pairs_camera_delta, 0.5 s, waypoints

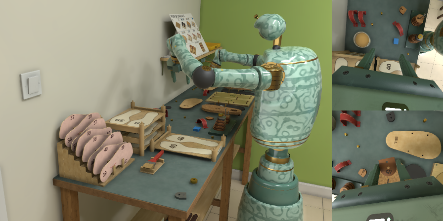R 245 -160 2124, -45 86 26, -1 -29 96, 44. L 77 -151 1697, 14 77 62, 90 16 -41, 65. Base. Camera 645, 2 -95 -30

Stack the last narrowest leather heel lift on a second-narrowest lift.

R: position x=+3 y=-11 z=+35 rotation rx=+0.4 ry=+0.4 rz=+0.5 grip=-10 | L: position x=+68 y=+46 z=+112 rotation rx=-7.2 ry=+6.3 rz=+8.4 grip=-6 | base forward=+0 left=+0 turn_left=+0.0
